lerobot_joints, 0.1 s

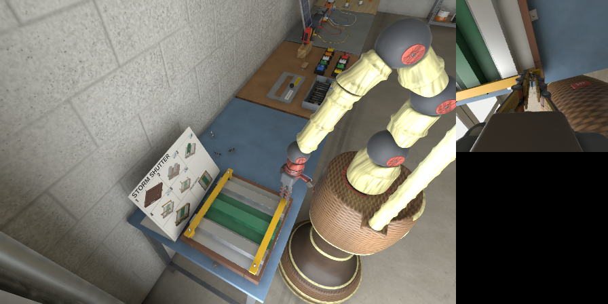R joints -30 -8 46 123 -1 19 44, 302 157 907, 0 -1 -100, -22 -98 0, 12. Torso joints 259. Base. Camera 226 769 1834, 34 -57 -75, -87 -49 -3
{"j1.pos": -30.4, "j2.pos": -8.3, "j3.pos": 46.0, "j4.pos": 123.4, "j5.pos": -1.0, "j6.pos": 18.8, "j7.pos": 44.1, "grip.pos": 9, "t1.pos": 259.1, "forward.pos": 0.0, "left.pos": 0.0, "turn_left.pos": 0.0}

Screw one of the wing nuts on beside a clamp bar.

{"j1.pos": -30.7, "j2.pos": -8.1, "j3.pos": 46.0, "j4.pos": 123.1, "j5.pos": -0.8, "j6.pos": 19.0, "j7.pos": 72.1, "grip.pos": 0, "t1.pos": 259.1, "forward.pos": -0.1, "left.pos": 0.2, "turn_left.pos": 0.0}
